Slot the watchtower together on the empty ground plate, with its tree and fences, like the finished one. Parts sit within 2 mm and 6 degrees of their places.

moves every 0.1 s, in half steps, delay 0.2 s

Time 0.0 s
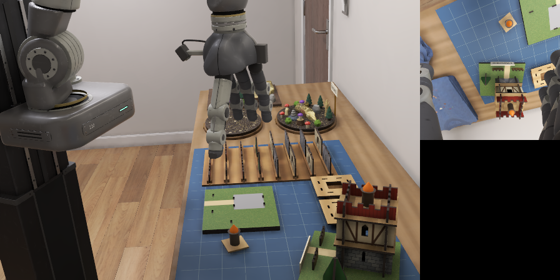C522 R507581453500600500542500591152t500408676i530590678m500590678r470590678e441464509

hold
B496500506
B486500521
B474499539
R496496506 B466498551
R498498505 B463498553
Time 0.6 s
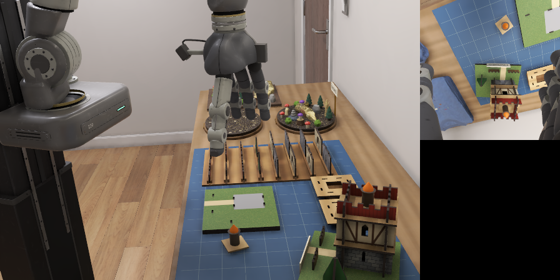C522 R506582459500600500538500593152t500408676i530590678m500590678r470590678e439464511

B468499545
B478499531
B491500515
R503502497 B499500511
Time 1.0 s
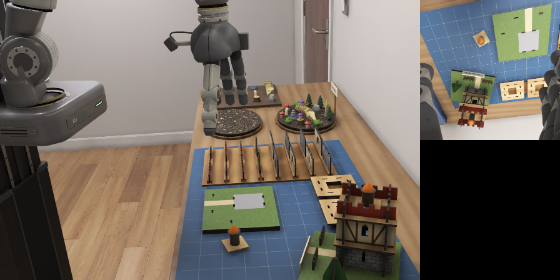C522 R500581482500600500524500597152t500408676i530590678m500590678r470590678e426464524

B502500524
B503500542
R499498507 B503500555
B503500562
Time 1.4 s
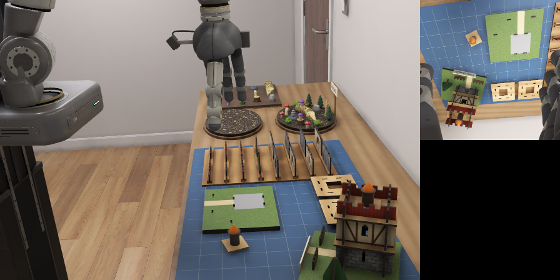C522 R502581489500600500517500598152t500408676i530590678m500590678r470590678e424464527

B503500565
B503500561
B503500553
B502500540
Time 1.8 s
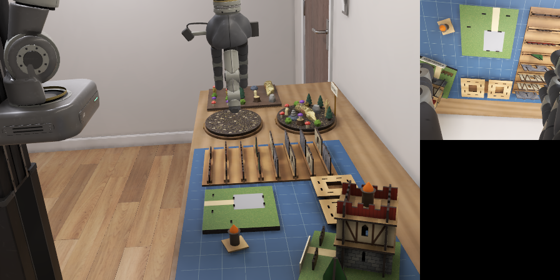C522 R509581515500600500498500600152t500408676i530590678m500590678r470590678e425464536

R501500497 B501500523
hold
R500500496
hold
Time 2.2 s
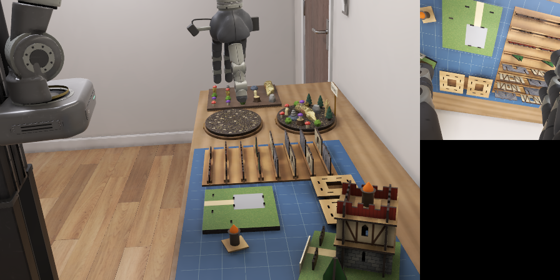C522 R510581529500600500488500599152t500408676i530590678m500590678r470590678e425464542

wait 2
Ri500501499r500501499
Ri500509496r500509496
Ri500517491r500517491
Ri500523487r500523487
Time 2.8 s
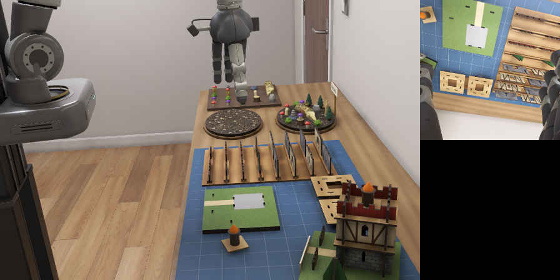C522 R510581528500600500488500599152t500408676i530590678m500590678r470590678e425464542

Ri500519488r500519488
Ri500516489r500516489
Ri500510492r500510492
Ri500507495r500507495
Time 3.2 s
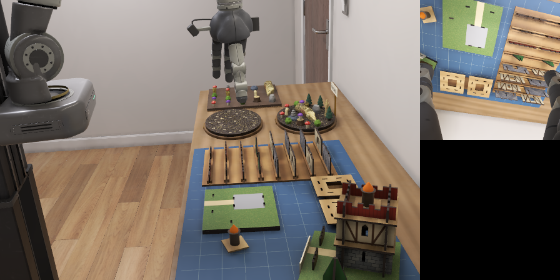C522 R510581528500600500488500599152t500407676i530611667m500590678r470611667e425464542

Ri500505496r500505496
R498502505t500507500i500504497m500494500r500504497
R494508520500502500500t500512500m500488500
R486514543500504500500t500511500m500489500
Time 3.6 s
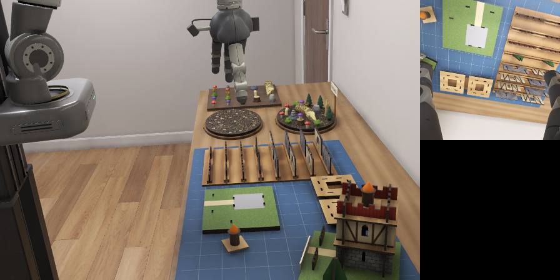C522 R510581528500600500488500599152t500407676i530622659m500590678r470622659e425464542

R481522565500506500500t500510499m500490499
R475528583500508500500t500508499m500490499
R473532593500508500500t500507500m500489500
R470534596500508500500t500506500m500495500
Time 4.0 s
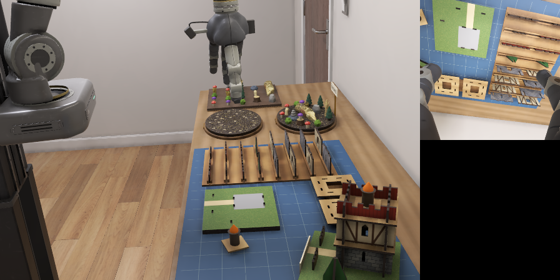C522 R508585537500600500491500600134t500420676i530624657m500577678r470624657e423464544

R469536599500508500500t500507500m500495500
R469534594500508500500t500504500m500498500
R475528583502508499500t500503501i500497503m500486501r500497503e497506534
R481522565502506499500t500501499i500501500m500499500r500501500
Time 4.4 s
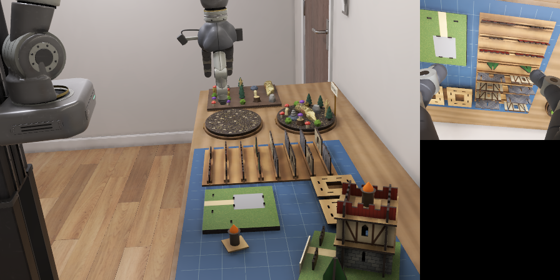C522 R501592558500600499498501600117t500427676i530624657m500568678r470624657e422465549

R485516546t500503500
R491510528502502499500t500503499
R494504516
R497502508
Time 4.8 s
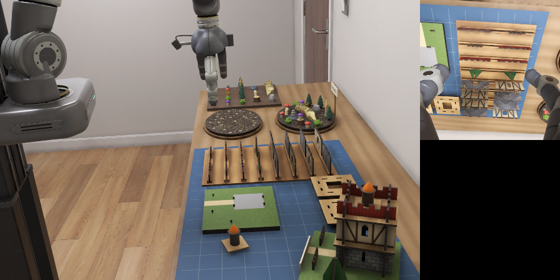C522 R497597572500600499503501600108t500430676i530624657m500561679r470624657e422466556

R500500504501500502500
hold
hold
R499500498
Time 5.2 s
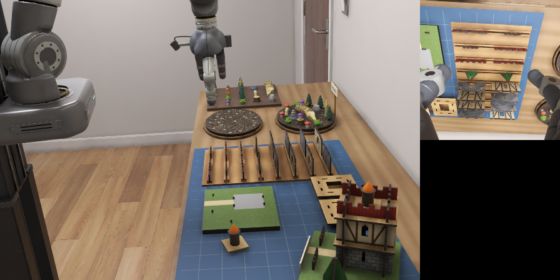C522 R495598576500600500503500600109t500433676i530623658m500565678r470623658e422466557

R499498498500502500500t500507500m500493500
R501488497500506500500t500512500m500488500
R503486492502512499500t500512500m500488500
R506500484502522499500m500488500
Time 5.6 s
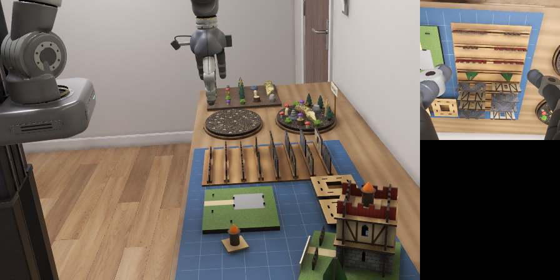C522 R495598576500600500504500600108t500433676i530623658m500565678r470623658e422466557

R510518478502530499500t500505500m500488500
R512530477502534499500t500504500m500488500
R508534479502536499500t500506500m500488500
R508534479504534498500t500509500m500488500
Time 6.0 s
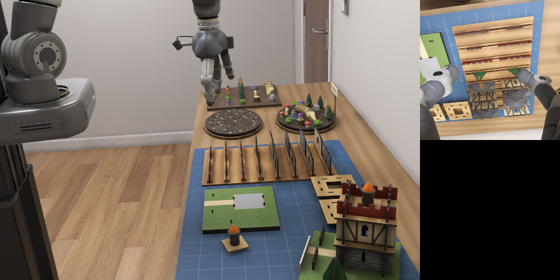C522 R497598573500600501520499598082t500444676i530623658m500550678r470623658e422466556

R508536479504534498500t500512500m500488500
R506538480502536499500t500512500m500488500
R506536484501536497500t500512500m500489500
R506536484503536497500t500512500m500495500e517516519
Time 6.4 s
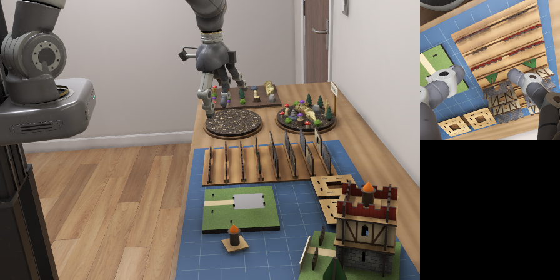C522 R499607567501600503549497587056t500454676i530623658m500534678r470623658e427469559

R506538484503536497500t500512500m500496500
R504538485503534497500t500505500
R504538485501534497500t500506498i500499500m500487496r500499500
R505538487501534497500t500505500i500501499m500499500r500501499
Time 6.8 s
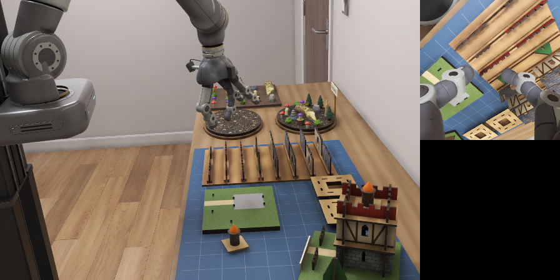C522 R500615565504600504569495572038t500465676i530623658m500527678r470623658e432472563

R506540489501536497500t500506499i500501499m500493498r500501499
R504540489503536497500t500500501i500504496m500505502r500504496
R502540490503534497500t500501500m500499500
R500540491501534497500t500501501i500505496m500505502r500505496
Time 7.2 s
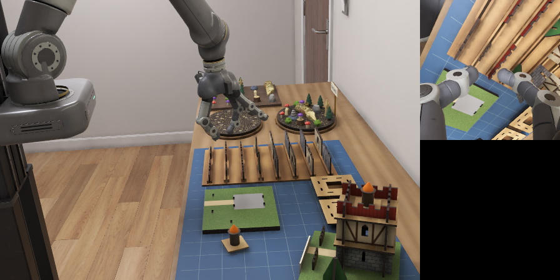C522 R502624562506600503586493551026t500472675i530621660m500521677r470621660e437477566

R502540495501536497500i500503497m500503501r500503497
R501540497500536496500i500505496r500505496
R499538498500534496500i500502498r500502498
R498534501501528497500r500501499e514524522
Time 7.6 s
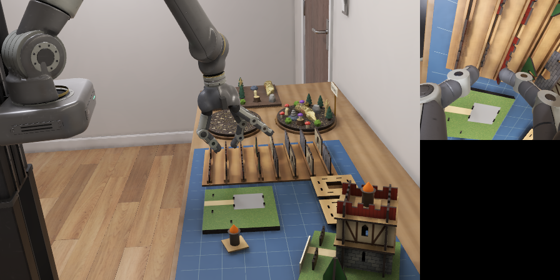C522 R503634560510600502597490522027t500473676i530623658m500524678r470623658e442482570

R501528502501522497500e513522520
R501522502499516498500e512516512
R500516500499510498500e509510505
R499512498500506500500
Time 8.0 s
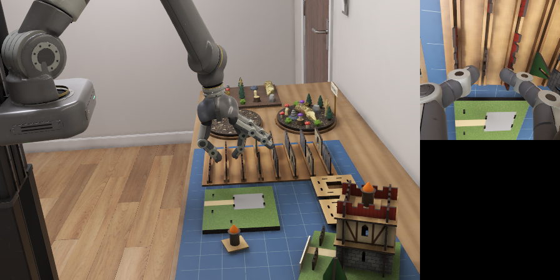C522 R502641560512599500599488501027t500473676i530625657m500524678r470624657e446487574

hold
hold
R500500500
hold
hold
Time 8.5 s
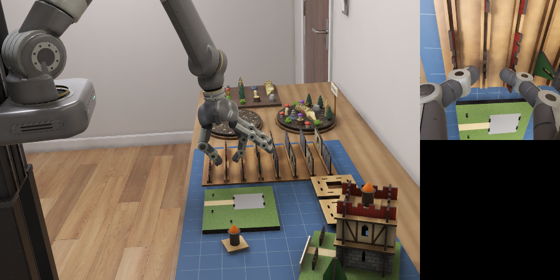C522 R502643560512599499599488497027t500473676i530625657m500524678r470624657e447489575

R495502502t500506500m500495500
R493506503
R495512504t500506500m500495500
R498518501t500506500m500494500
R500522500t500506500m500495500
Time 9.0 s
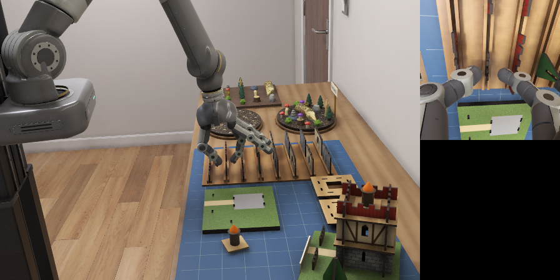C522 R502644560512599499599488497021t500477676i530625657m500521678r470624657e448489575

R500522500t500506500m500494500
R500514500t500506500m500494500
R500508500t500506500m500494500
Rt500506500m500494500
